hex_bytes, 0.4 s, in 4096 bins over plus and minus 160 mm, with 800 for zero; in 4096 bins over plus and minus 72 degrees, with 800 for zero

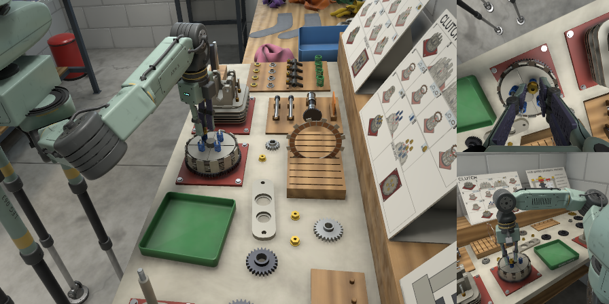R -121 576 866, 0 100 0, 51 0 86, 23. Base. Camera 691, -6 61 79, 100 9 0

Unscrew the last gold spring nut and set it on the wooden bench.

8017FE7FB801802B93FF1800800800
